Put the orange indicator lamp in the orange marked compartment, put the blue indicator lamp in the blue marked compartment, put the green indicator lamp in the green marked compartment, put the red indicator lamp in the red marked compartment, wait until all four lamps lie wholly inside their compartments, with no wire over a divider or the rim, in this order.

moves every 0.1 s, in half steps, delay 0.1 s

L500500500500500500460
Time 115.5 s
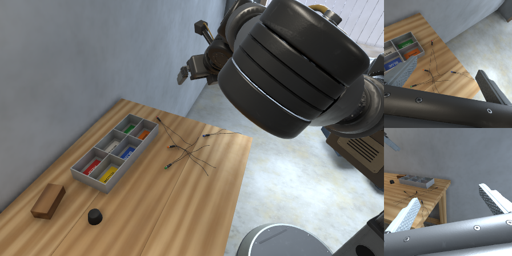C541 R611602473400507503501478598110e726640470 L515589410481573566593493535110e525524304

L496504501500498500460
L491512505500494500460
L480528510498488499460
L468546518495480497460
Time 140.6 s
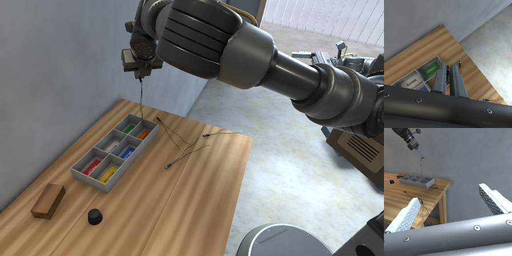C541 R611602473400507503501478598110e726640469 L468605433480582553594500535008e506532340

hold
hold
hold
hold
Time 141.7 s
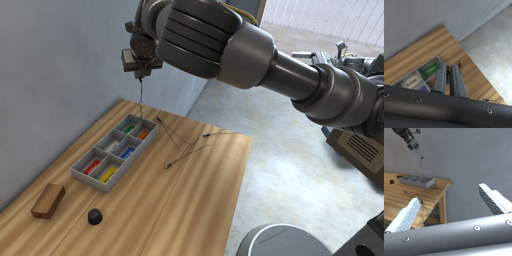C541 R611602473400507503501478598110e726640469 L468605433480582553594500535008e506532340

L507502502
L509504503502500501500
L509504503
L509502503
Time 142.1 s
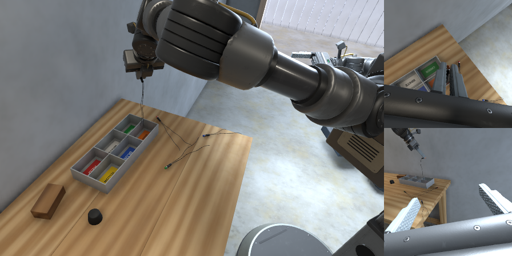C541 R611602473400507503501478598110e726640469 L470606433480582554594500535008e506533340

L507502502
L507502502
L504508505
L503514510
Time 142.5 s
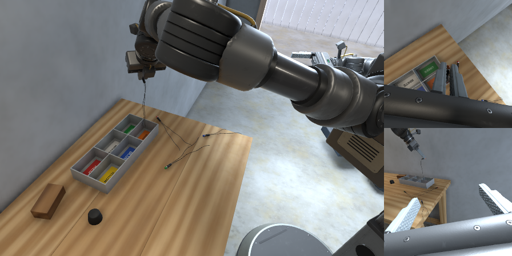C541 R611602473400507503501478598110e726640469 L471606434480582554594500535008e506533339

L501528518
L501540525498500499500
L499554525
L497558518
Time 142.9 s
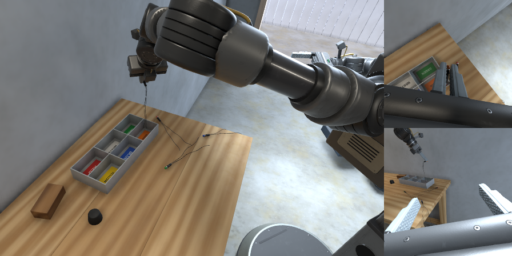C541 R611602473400507503501478598110e726640469 L471612437480582553594500535008e505534344

L494560500
L490558480498500501500
L484558463
L481554460498496499500e490540476
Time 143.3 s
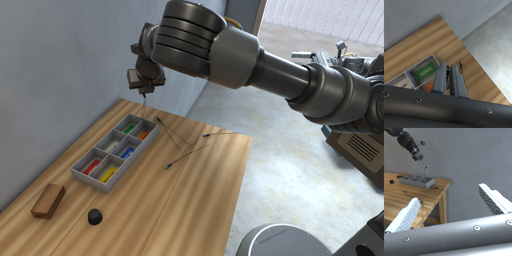C541 R611602473400507503501478598110e726640469 L470624437480583552594500535008e503538348

L475554460499488498500e492538480
L472550463499480498500e494530487
L474542470500472500500e495520497
L478540475498464501500e496514507
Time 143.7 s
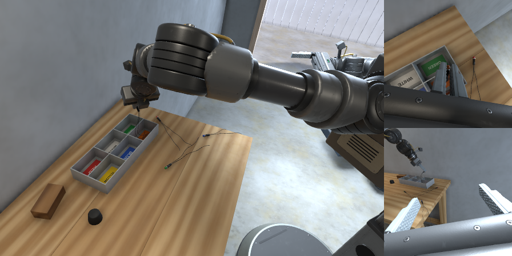C541 R611602473400507503501478598110e726640470 L465634429476584550590499544008e502545344

L489534485498460501500
L500532492499458498500
L512526498499458498500
L521526502498460501500
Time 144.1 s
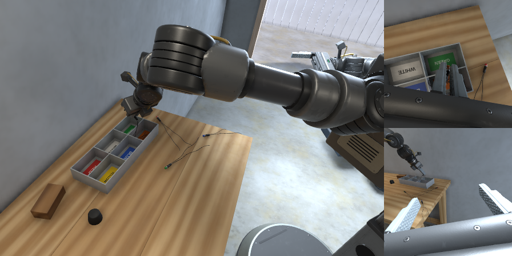C541 R611602473400507503501478598110e726640470 L463641426465584541575499567008e501547348

L527524506498460501500
L527524506500460500500
L525522505500462500500
L521520502499468498500
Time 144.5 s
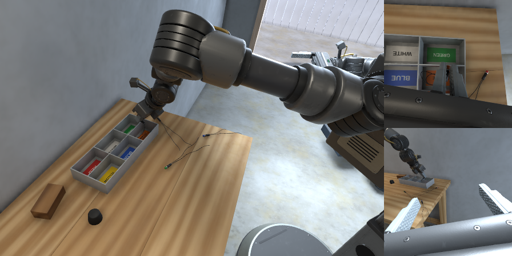C541 R611602473400507503501478598110e726640470 L468646427455584529554500584008e501545359

L516514504499478498500
L509508501500486500500
L504504501500492500500
hold
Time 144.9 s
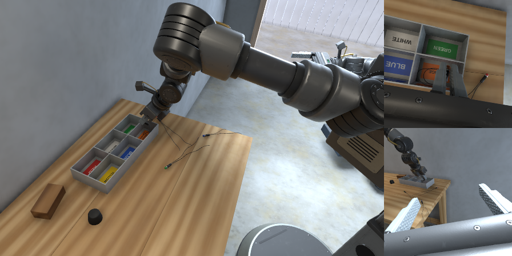C541 R611602473400507503501478598110e726640470 L470649428451584523541499591008e502545368

hold
hold
L500506500
L500514500
L500530500
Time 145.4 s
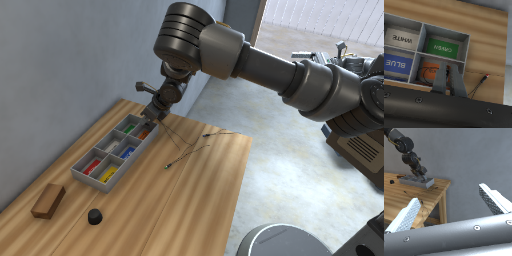C541 R611602473400507503501478598110e726640470 L471649428451585522540499592008e502545369

L502542501
L502550501498502501500e503518539
L501548502e508510548
L501538502e512502553
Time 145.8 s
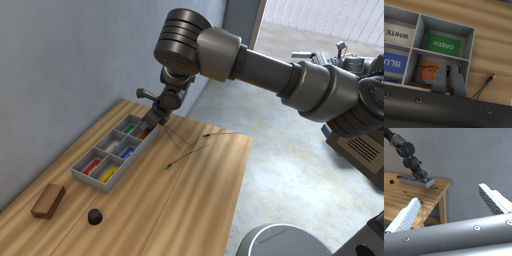C541 R611602473400507503501478598110e726640470 L471657428451585522540500591008e502549373

L502524499500500500508e513492542
Le508494527
hold
hold
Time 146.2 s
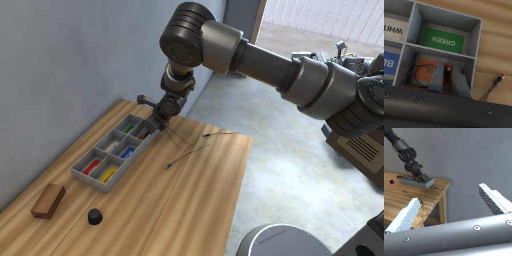C541 R611602473400507503501478598110e726640469 L471662428451585521541500591016e504548382

L500500500
hold
hold
hold
L502490499
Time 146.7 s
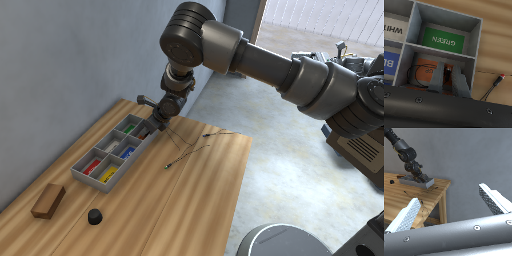C541 R611602473400507503501478598110e726640469 L471663428451585521541500591016e504548382

L504478499
L506460498500504500500
L510446497500510500500
L511438496500520500500
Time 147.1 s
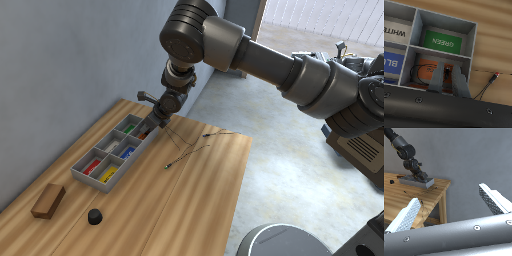C541 R611602473400507503501478598110e726640469 L472657428452585522542500591016e504545380

L518440497500528500522
L527454500500536500500
L539470503500540500500
L552486505499542498500
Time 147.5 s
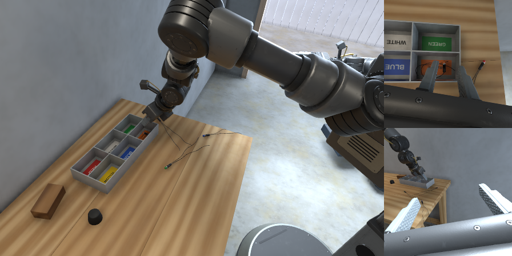C541 R611602473400507503501478598110e726640469 L476647427457585532560500580038e504537369

L561494508499542498500
L565502507500542500500
L567502507502544499500
L565502507502542499500
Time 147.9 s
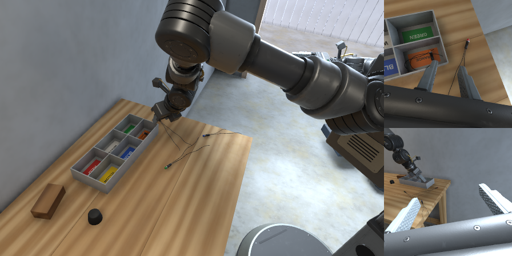C541 R611602473400507503501478598110e726640469 L488646429468585542580500560038e504536361

L565502507502542499500e498504480
L567502507500542500500
L567500507500544500500
L567500507500544500500
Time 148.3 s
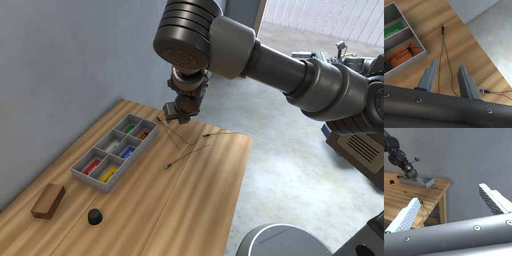C541 R611602473400507503501478598110e726640470 L501646430482585550594500534038e503538357

L566502505499544498500
L566502505499542498500
L564502505502542499500
L566502505502542499500
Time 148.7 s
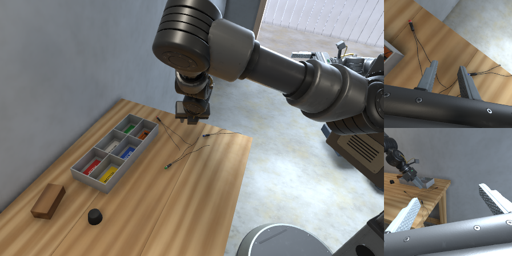C541 R611602473400507503501478598110e726640470 L514646431497585553600500505038e503538356

L566502503499542498500
L562502504499538498500
L554502504500534500500
L539500503500524500500
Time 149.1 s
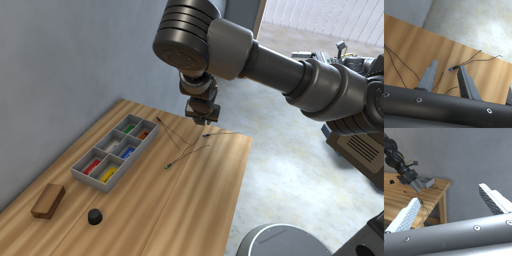C541 R611602473400507503501478598110e726640470 L526647432512585552598500478038e503539358

L523500501500516500500
L511500501
hold
hold
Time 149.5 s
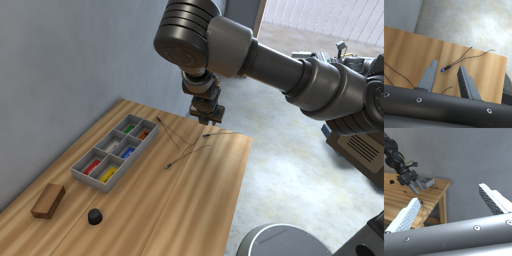C541 R611602473400507503501478598110e726640470 L531647432517585551595500468038e503539361

hold
L500506500500504500491
L502514501500510500500
L504530501500518500500
L505544503500524500500
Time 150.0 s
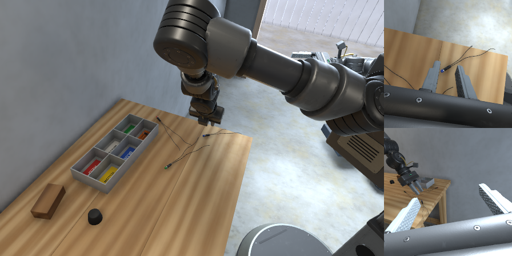C541 R611602473400507503501478598110e726640470 L531649433519585550593500464029e503540362

L506554505500526500500
L506556506502526499500
L506550506500520500500
L506538505500514500500
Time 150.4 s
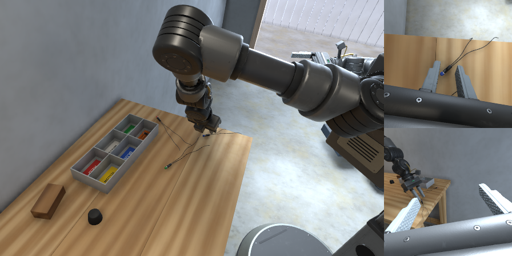C541 R611602473400507503501478598110e726640470 L532659433528584546586500449029e502546368

L503524503
L502514501
hold
hold
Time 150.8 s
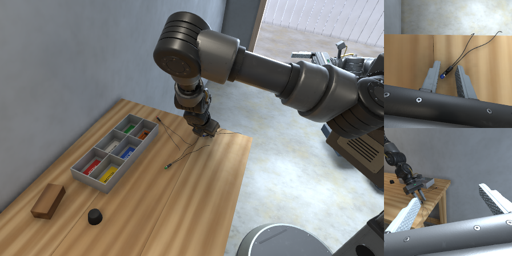C541 R611602473400507503501478598110e726640470 L533664434530584545584500445029e502551372

hold
L500500500500500500477
hold
hold
hold
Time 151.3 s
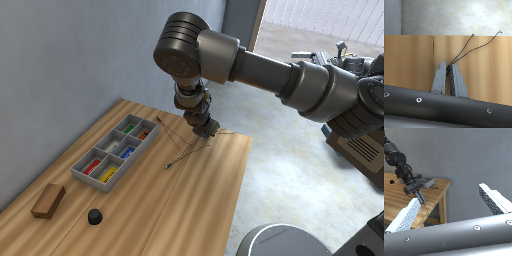C541 R611602473400507503501478598110e726640470 L533664434530584545584500445007e502551373

hold
hold
hold
hold
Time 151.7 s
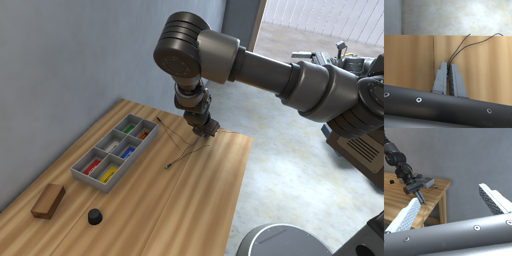C541 R611602473400507503501478598110e726640469 L533664434529584545584500445007e502551373

hold
hold
hold
L495496497500498500500
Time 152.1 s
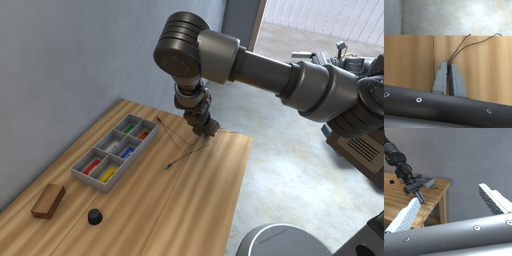C541 R611602473400507503501478598110e726640469 L533664434529584545584500445007e502551373

L489488493500494500500
L480474489500490500500
L469460482502486499500
L459446475502482499500
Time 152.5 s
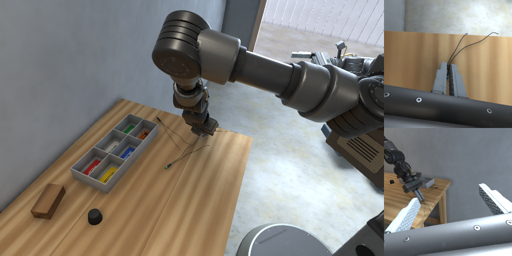C541 R611602473400507503501478598110e726640470 L530661433527584546586500449007e501549369

L449434470502478499500
L439422464500474500500e511452405
L434416462500470500500e518452402
L431414460500470500500e524454407
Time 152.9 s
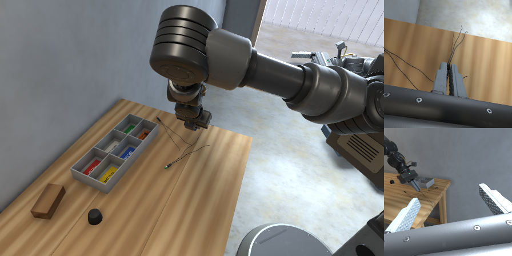C541 R611602473400507503501478598110e726640469 L519647426520584551593500463007e502542352

L431414458500470500500e530450413
L431414458500470500500e536440426
L431414458501468502500e541438442
L429414461501468502500e543436449
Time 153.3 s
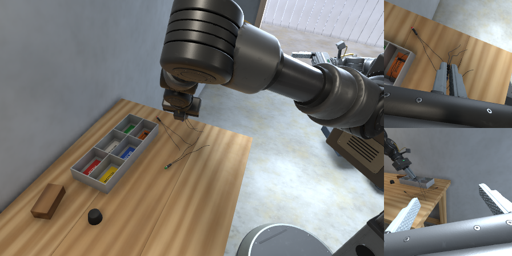C541 R611602473400507503501478598110e726640469 L505630418509583555599500484007e507532335

L429414459500470500500e545440457
L424422456502470499500e543448462
L421432453502468499500e539458465
L415446449500468500500
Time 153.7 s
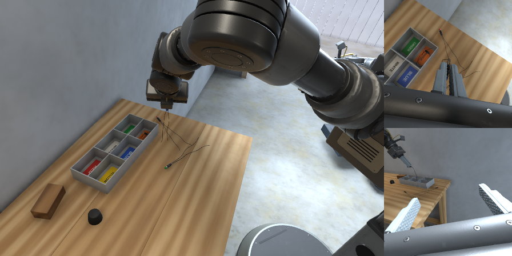C541 R611602473400507503501478598110e726640469 L491614410497583556600500505007e516521325

L413460447500470500500
L411474448501472502500
L416484450501474502500
L428492455500478500500
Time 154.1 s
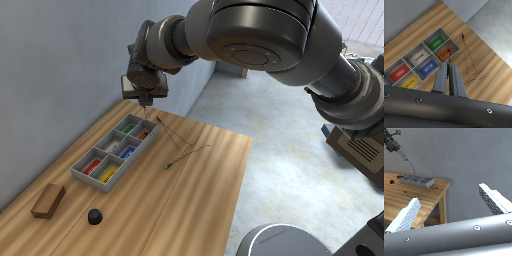C541 R611602473400507503501478598110e726640469 L474607400486582555597500524007e521517320

L443496465500482500500
L461498476500486500500
L477498486501492502500
L489498493
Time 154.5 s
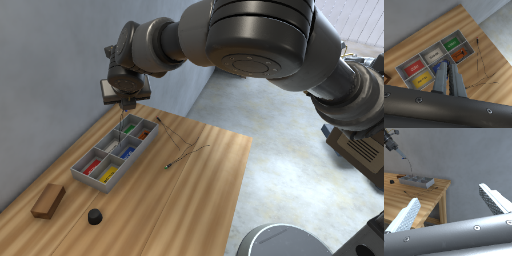C541 R611602473400507503501478598110e726640469 L464606393480582553594500535007e520518318

hold
hold
hold
hold
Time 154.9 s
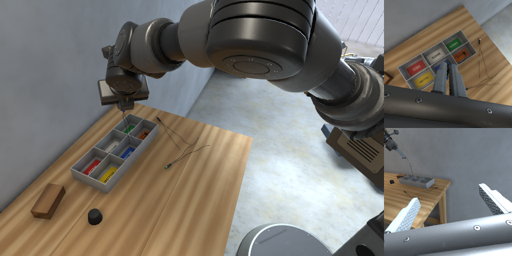C541 R611602473400507503501478598110e726640469 L463606393479582553593500536007e520519318

hold
hold
hold
hold
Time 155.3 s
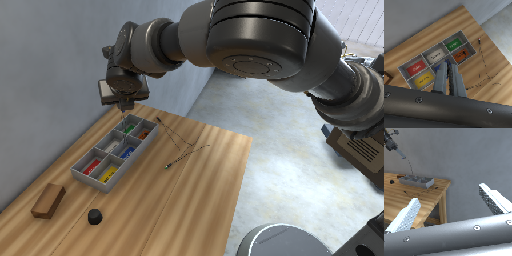C541 R611602473400507503501478598110e726640469 L463606393479582553593500536007e520519318

hold
hold
hold
hold
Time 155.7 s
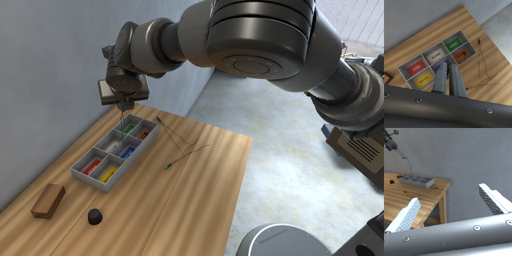C541 R611602473400507503501478598110e726640469 L463606393479582553593500536007e520519318

hold
hold
hold
hold
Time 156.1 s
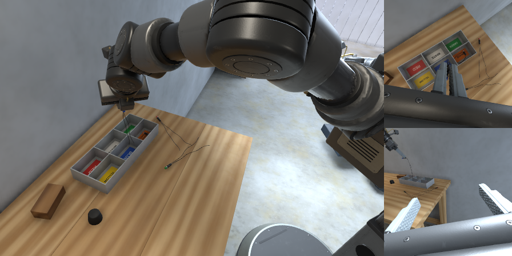C541 R611602473400507503501478598110e726640469 L463606393479582553593500536007e520519318

hold
hold
hold
hold
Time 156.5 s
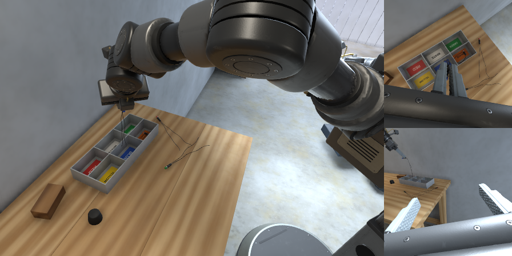C541 R611602473400507503501478598110e726640469 L463606393479582553593500536007e520519318

hold
hold
hold
hold
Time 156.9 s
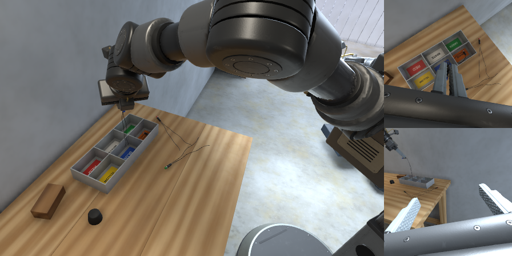C541 R611602473400507503501478598110e726640469 L463606393479582553593500536007e520519318

hold
hold
hold
hold
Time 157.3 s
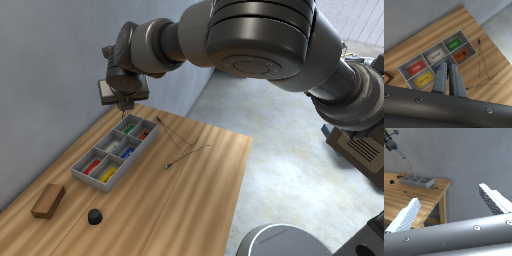C541 R611602473400507503501478598110e726640469 L463606393479582553593500536007e520519318

hold
hold
hold
hold
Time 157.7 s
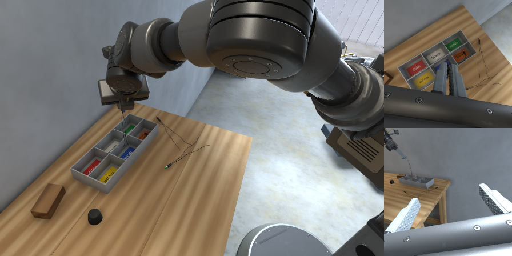C541 R611602473400507503501478598110e726640469 L463606393479582553593500536007e520519318

hold
hold
L499506498
L498514494
L500530485499500498500
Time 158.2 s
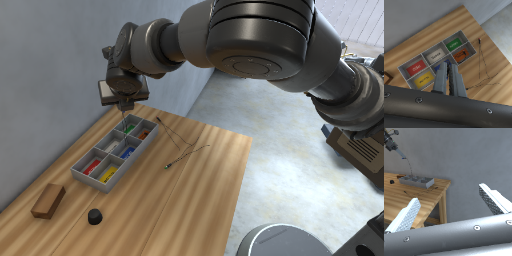C541 R611602473400507503501478598110e726640469 L463606393479582553593500536007e520519318

L500542479
L502556479498498499500
L504560484
L506560500498500499500
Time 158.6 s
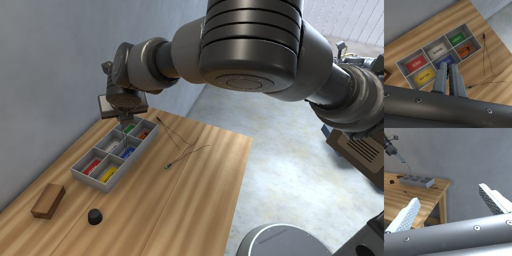C541 R611602473400507503501478598110e726640469 L463615389480583552593500537007e518523317

L510560514
L515558527498498501500
L517556536498496501500
L522552537498488499500
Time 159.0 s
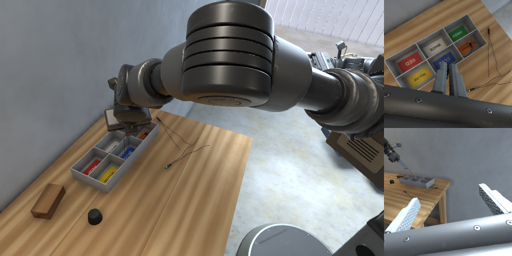C541 R611602473400507503501478598110e726640469 L465627392480583551593500537007e514530318

L525548532498480499500
L523542528498472501500
L519538521500464500500
L506532513500460500500e483536514
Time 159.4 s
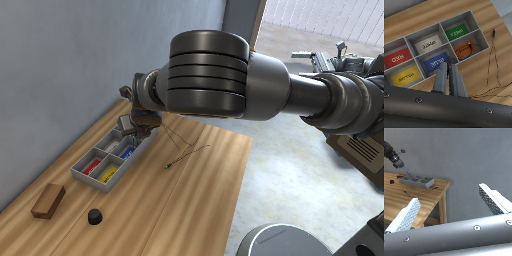C541 R611602473400507503501478598110e726640470 L469637399473584547586500550007e509538321

L494532506500460500500e482538518
L479528500498460501500e483544514
L470526492498460499500
L465524490499460498500
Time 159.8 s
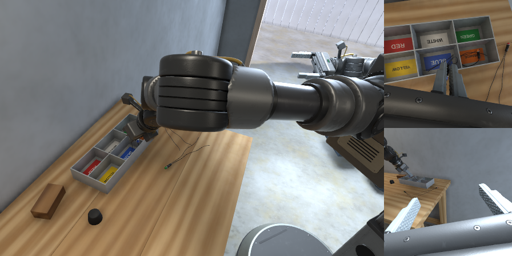C541 R611602473400507503501478598110e726640469 L467643400461584537569500572007e506546324

L465524490500460500500
L469522488500464500500
L474518489498468501500
L481514491498476501500
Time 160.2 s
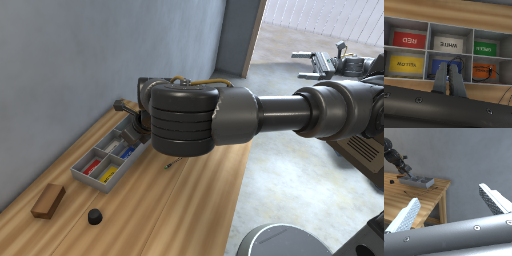C541 R611602473400507503501478598110e726640469 L461647397454585526549499587007e504558325

L489508499500486500500
hold
hold
L499500498
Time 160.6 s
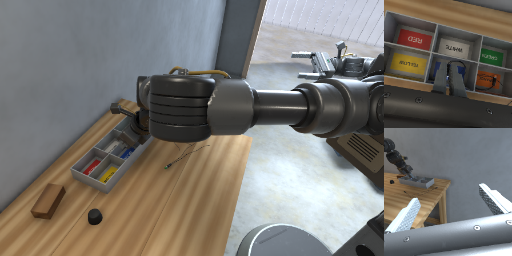C541 R611602473400507503501478598110e726640469 L459649397452585522540500591007e502556330

hold
hold
hold
L502504499
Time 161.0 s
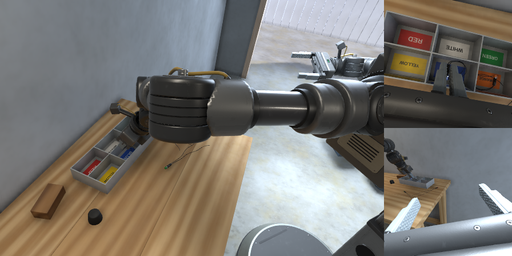C541 R611602473400507503501478598110e726640469 L458649397452585522541500591007e502557330

L500510500
L498520501
L496530501
L496538499
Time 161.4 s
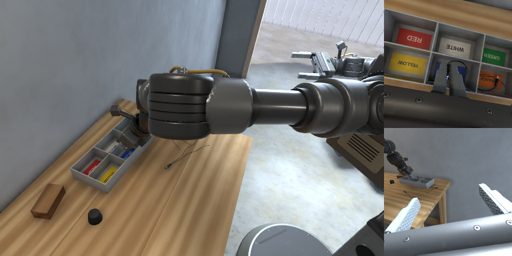C541 R611602473400507503501478598110e726640469 L458652397452585521541500591007e502556331

L496542499
L496540501
L496536501501500502500
L498524501
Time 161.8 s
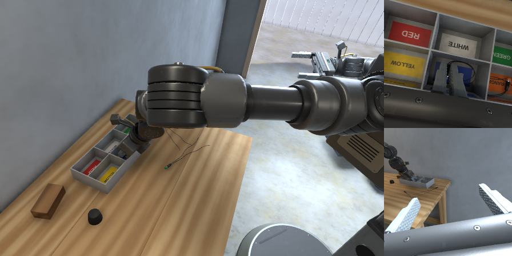C541 R611602473400507503501478598110e726640469 L457660397452585521541500591007e501557336

L499516498500500500509
hold
L500502500
hold
